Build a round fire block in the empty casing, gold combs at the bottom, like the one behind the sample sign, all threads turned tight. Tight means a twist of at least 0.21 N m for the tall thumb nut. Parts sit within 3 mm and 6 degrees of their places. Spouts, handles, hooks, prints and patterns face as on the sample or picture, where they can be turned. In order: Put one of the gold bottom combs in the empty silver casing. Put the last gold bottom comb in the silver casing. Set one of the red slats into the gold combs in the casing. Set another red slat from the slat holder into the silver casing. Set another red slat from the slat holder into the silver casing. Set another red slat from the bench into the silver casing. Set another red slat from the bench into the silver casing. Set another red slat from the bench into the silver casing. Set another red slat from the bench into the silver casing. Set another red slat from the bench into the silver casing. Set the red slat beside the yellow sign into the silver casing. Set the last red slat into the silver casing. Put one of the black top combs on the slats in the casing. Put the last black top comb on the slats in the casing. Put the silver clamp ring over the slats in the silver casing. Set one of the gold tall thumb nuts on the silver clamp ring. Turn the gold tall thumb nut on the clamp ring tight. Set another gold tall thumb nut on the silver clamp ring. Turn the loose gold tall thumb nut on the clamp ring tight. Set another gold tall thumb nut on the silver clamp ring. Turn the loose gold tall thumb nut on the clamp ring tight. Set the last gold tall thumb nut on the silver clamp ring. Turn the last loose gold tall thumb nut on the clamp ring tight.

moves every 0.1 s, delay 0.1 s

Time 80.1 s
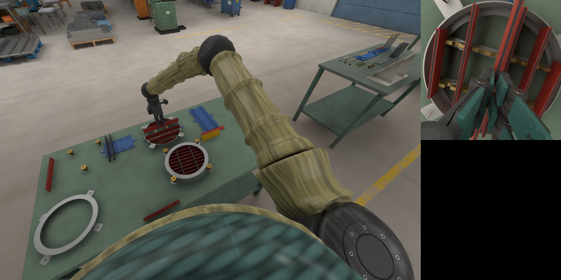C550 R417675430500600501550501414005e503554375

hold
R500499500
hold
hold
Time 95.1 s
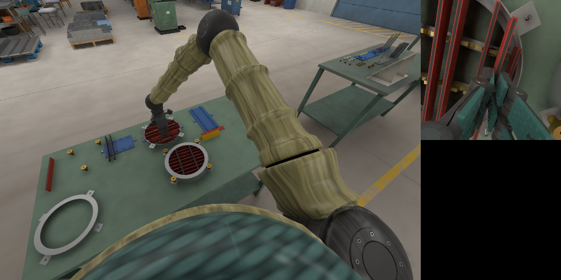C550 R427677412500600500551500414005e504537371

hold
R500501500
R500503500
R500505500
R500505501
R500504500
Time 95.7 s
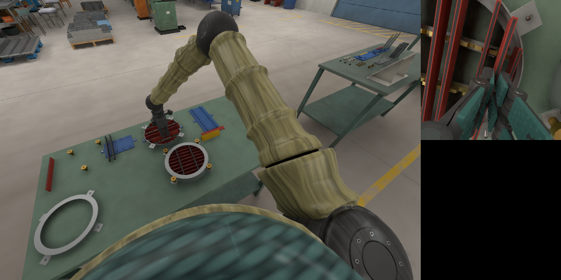C550 R427679412500600500551500414005e504538371

R500504499
R501504499
R501504499
R501505498
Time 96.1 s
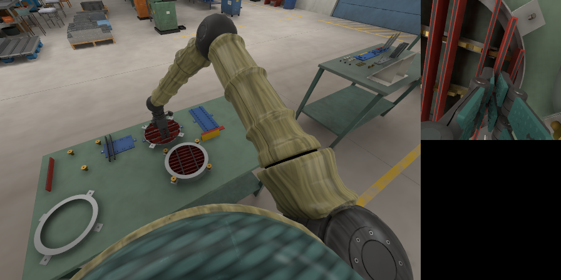C550 R427681412500600500551500414005e503539372

R500505498
R500504499
R500504500
R500505500
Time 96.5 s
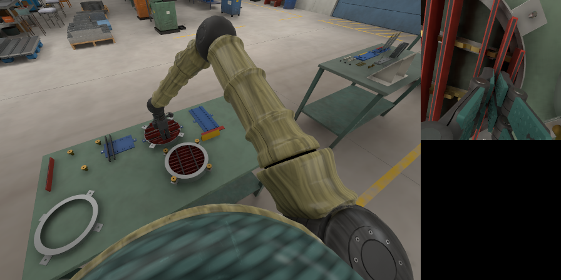C550 R427683411500600500551500414005e503540372

R500505499
hold
hold
hold
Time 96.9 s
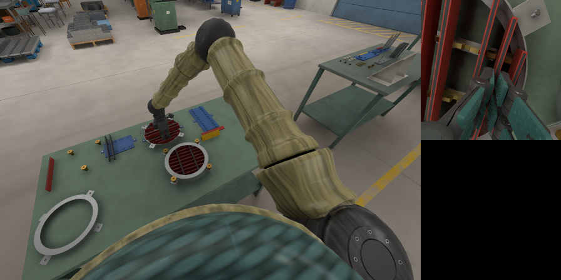C550 R427685411500600500551500414005e502541372

R500500500500500500500
R500500500500500500510
R500500500500500500504
R500499500
R500493499
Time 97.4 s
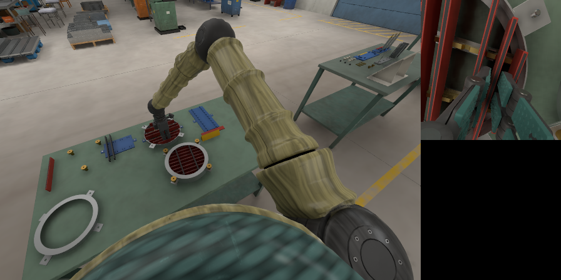C550 R427685411500600500551500414010e502541372

R500485500
R505478502500502500500
R514477505500505500500
R529485510500509500500e524484502
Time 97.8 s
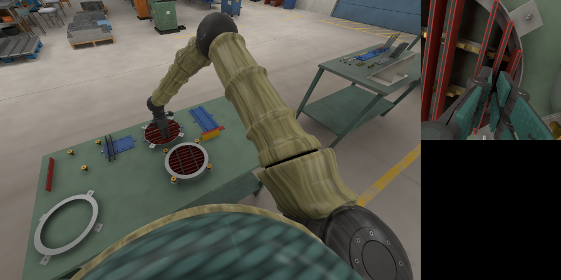C550 R428679412500600500550500413010e504537371

R542495514500513500532
R549500517500515500500
R549500518500515500500
R548500517500515500500
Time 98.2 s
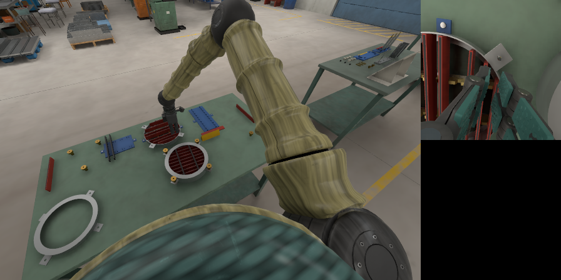C550 R444675418499600501534501406024e515531372

R548499517500515500500
R549500517499515499500
R549500518499516499500e530498504
R548500517500516500500
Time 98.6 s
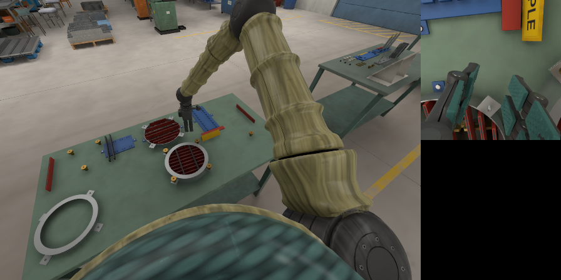C550 R468675427500600500508500400042e531528375

R547500516500515500500
R548499517500515499500
R548499517500515499500
R548499517500515500500
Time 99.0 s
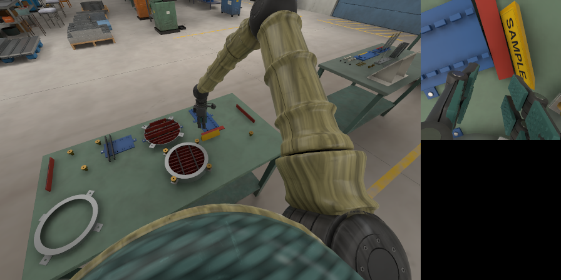C550 R487675434499600500487500401042e540527375

R549500517500515500500
R549500517500515499500e527502500
R548500517500515499500e527503500
R547500516500515500500e524504500
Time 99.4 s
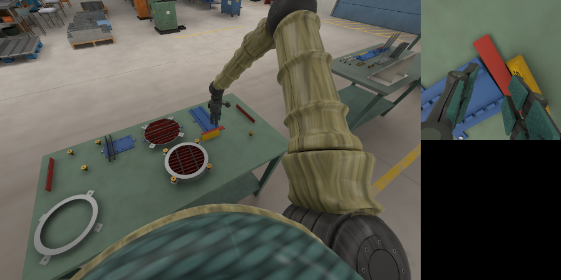C550 R511675443499600500462500408042e556528376

R547499517501515500500e524504499
R548499517501515499500e525505499
R548499517500515499500e523506499
R548500517500515500500
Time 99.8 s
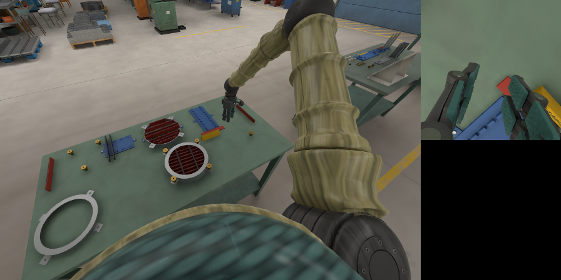C550 R530675450499600501444500417042e565529375

R547500516500515500500
R547499516500515499500
R547499517500515499500
R545500516501514500500
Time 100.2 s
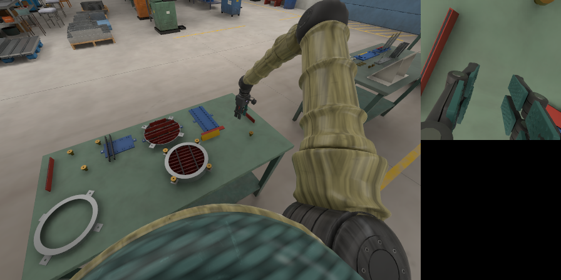C550 R553675459500600500425500434042e576534375

R542500514501513500500
R532499511500510500500
R519499507500507499500
R509499503
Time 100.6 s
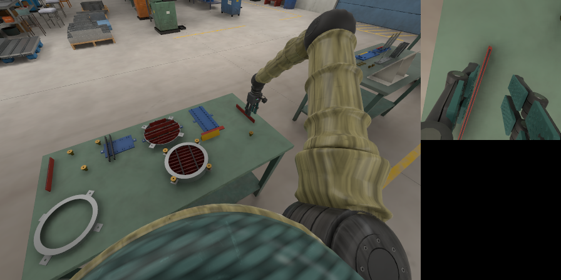C550 R568675464499600500415499448042e581537375

hold
hold
hold
hold
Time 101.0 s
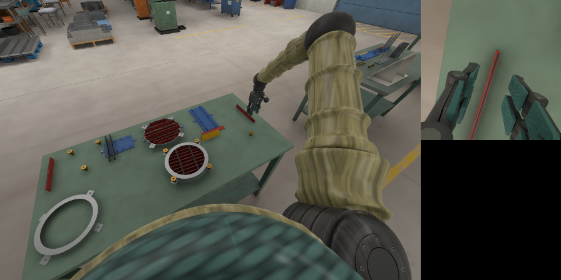C550 R571675465500600500413500450042e582538375

hold
R498499499
hold
R498499499
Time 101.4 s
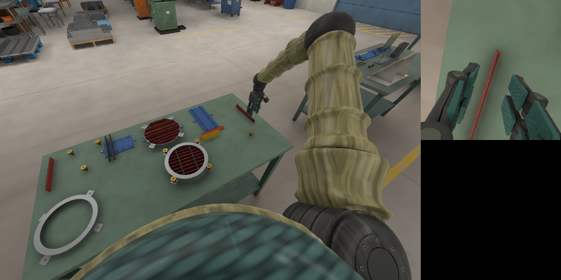C550 R571675465500600500413500450042e582538375

R499499499
hold
hold
R495502508500500500480
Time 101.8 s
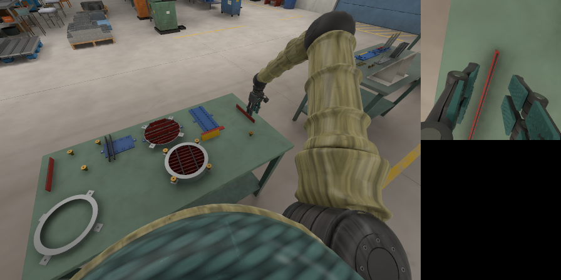C550 R571675465500600500413500450042e581538375

R489506518
R484512528
R482514532
R486516525
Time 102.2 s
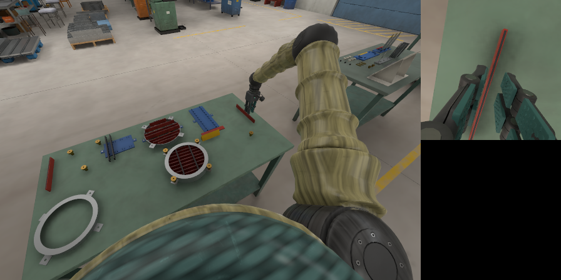C550 R566679474500600500413500450022e577545379

R492516515
R496514506
R498512501
R499506500
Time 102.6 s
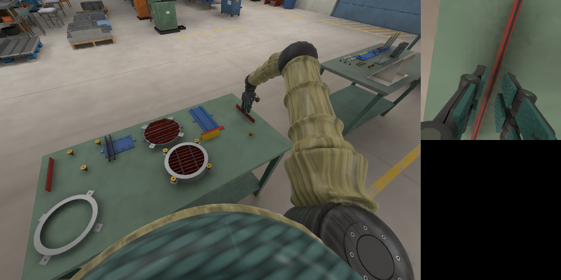C550 R562686480500600500413500450022e570559382

hold
hold
R500499499501500500478
hold
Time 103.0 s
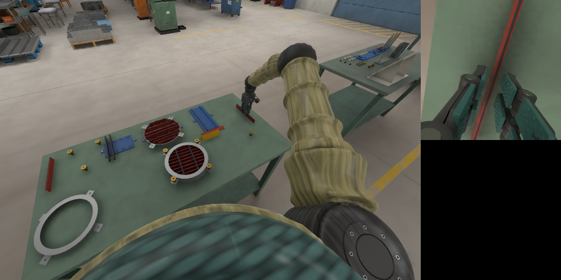C550 R562687480500600501413500450022e571559382

R500499499500500500500
hold
hold
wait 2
R498492499
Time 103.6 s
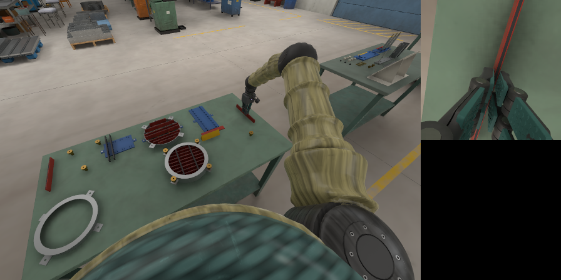C550 R562687480500600501413500450005e571559382

R495485498e503489498
R486478496
R476474492
R465471490500498500500
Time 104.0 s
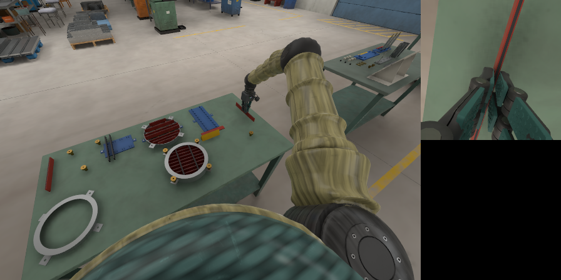C550 R560682479500600501413500450005e571553381

R458471488499496500500
R454480486499491500500
R451491485500487500500
R449498485500484500500
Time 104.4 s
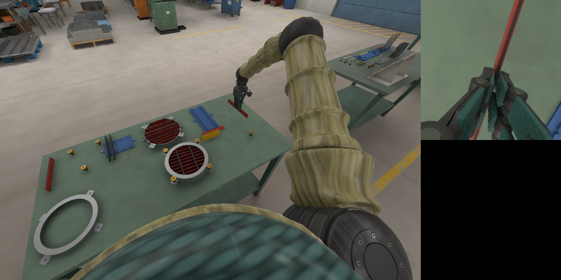C550 R543671474500600501417500444005e564541380

R448499485499483500500
R449499485500483500500
R449498485500483500500e480496500
R448499484500483500500
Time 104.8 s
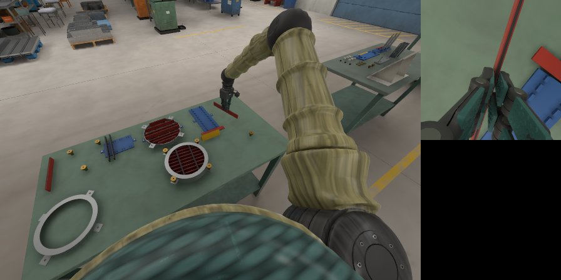C550 R521670467500600501434500425005e553537379

R449499485500483501500
R449499485500483501500
R449499485500483500500
R448499485500483500500
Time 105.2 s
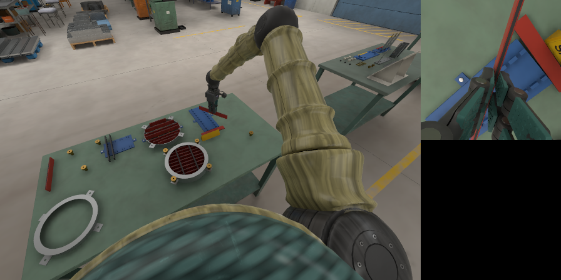C550 R498670460500600501456500410005e544536379

R449500485500483500500
R450500485500483500500
R449499484500483501500e477506500
R448498485500484501500e477507499
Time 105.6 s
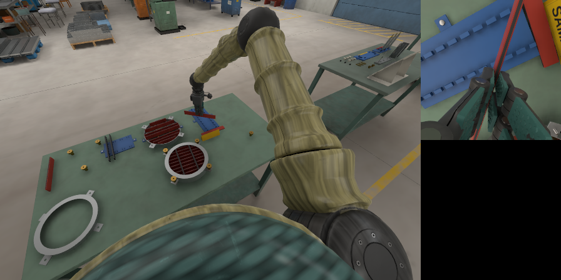C550 R476670454500600500481501402005e531537378

R449499485500483500500
R449500484500483500500
R449500485500483501500
R448499485500483501500
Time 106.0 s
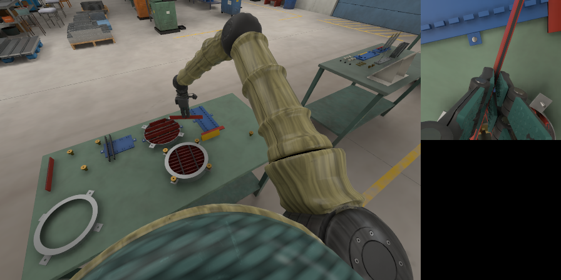C550 R450670446500600500510500400005e516541376

R450500485500483500500
R449499485500483500500
R450500485500484500500
R454504486501485501500
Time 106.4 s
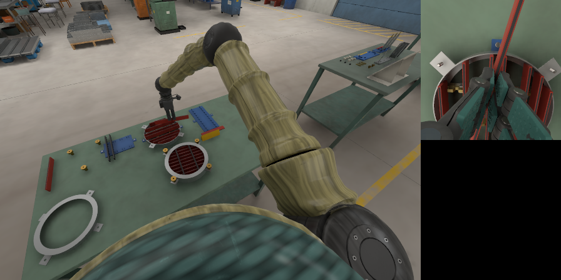C550 R431670440500600500532500405005e506545374

R460507488501487501500e479518496
R475512493500491500500e486518497
R489515497e491517500
R498511499500499501500e499508501
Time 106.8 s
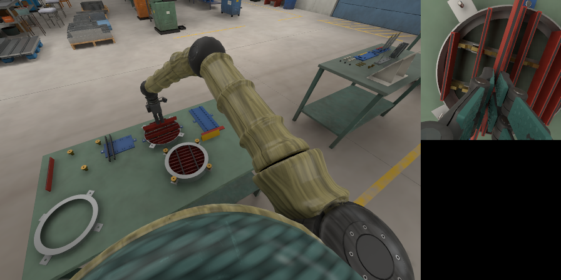C550 R414674434500600500550500414005e495555372

hold
hold
hold
hold
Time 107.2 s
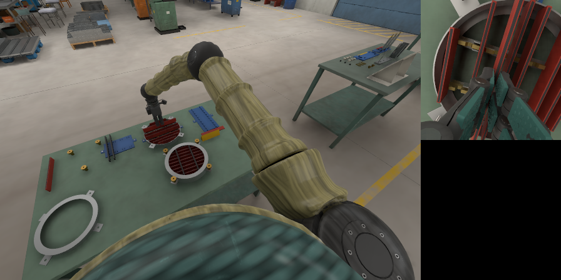C550 R413676434499600500551501414005e495555372

hold
R501500500
R501500500
hold
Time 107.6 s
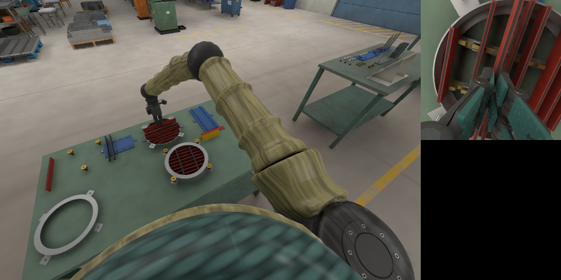C550 R413676434499600500551501414005e495555372

hold
R500501500
R500503500
R499504500500500499500
R499505500
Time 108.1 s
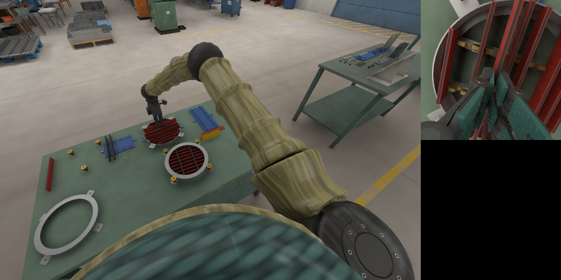C550 R414678435499600500551500414005e495556372

R499505499
R499504500
R499504500
R499504501
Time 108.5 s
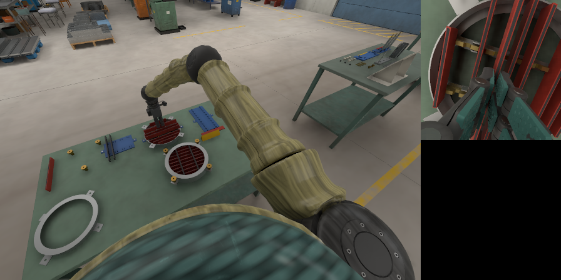C550 R413680435500600500551500414005e494558372

R499505501
R499505501
R500505500
R500504500
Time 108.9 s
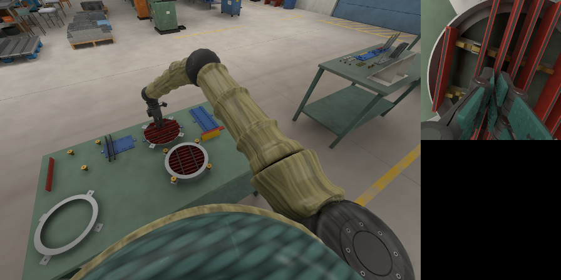C550 R413682435500600500551500414005e493560372

R500505500
R500505500
R500503500
R500501500
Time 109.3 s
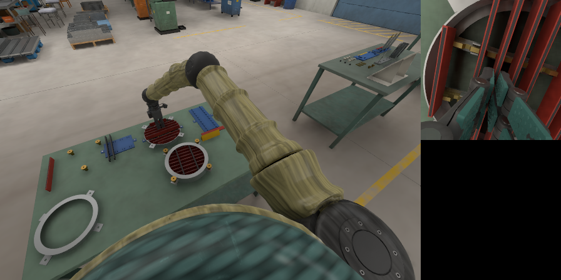C550 R413684435500600500551500414005e493562372

hold
hold
R500501500500500500510
R500501500500500500504
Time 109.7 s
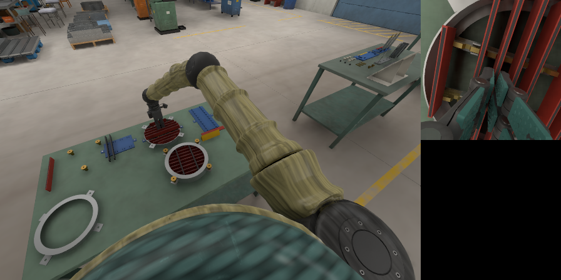C550 R413684435499600500551500414009e493562373

R500497499
R500489499
R504481500
R510476501
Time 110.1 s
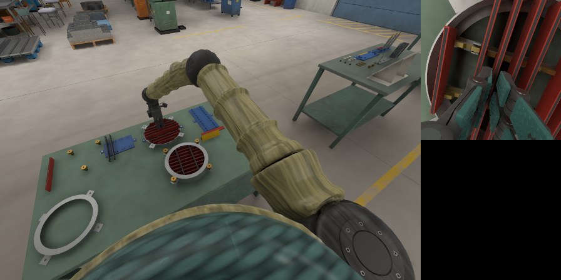C550 R413682435499600500551500414010e494561372

R524481501500501500540
R540490503500501500540
R550498504499500499540
R553500504499500500531e540483509
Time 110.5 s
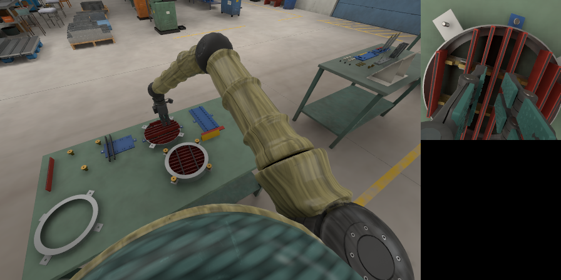C550 R426675436500600500550501413036e502550374

R552500504500501500500e541486509
R552499504e539487507
R551499503e536486504
R552499503
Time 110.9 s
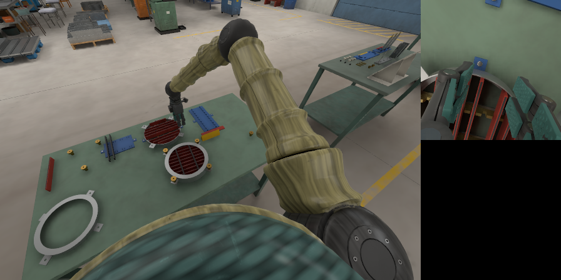C550 R449675438499600500549501413055e519543378

R552500504
R552500504499501500500
R553500504
R552499504500501499500
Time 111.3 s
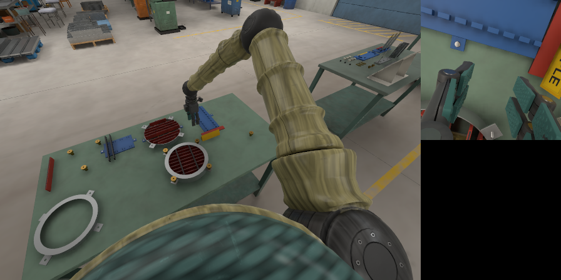C550 R475675441499600500549500413055e539536379

R552499503e537494499
R551500503
R552500504500501500500
R551499504
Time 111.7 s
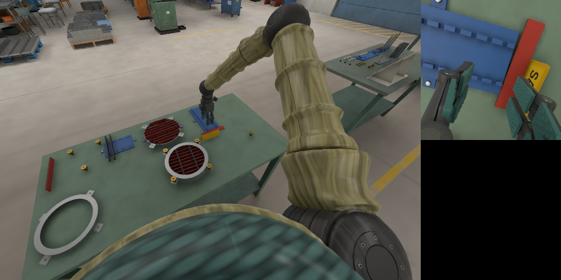C550 R495675443500600500548501412055e552535379

R550499503
R547499503
R539502502
R525504502
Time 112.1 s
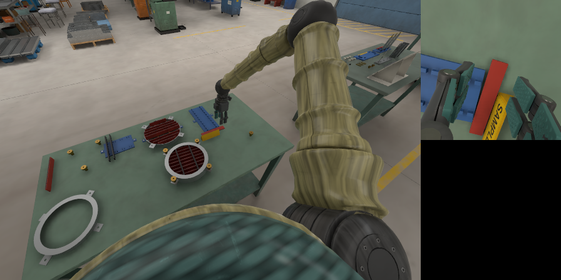C550 R517675445499600500548501412055e568533377

R512504501
R504502500
hold
R500499499500501500500
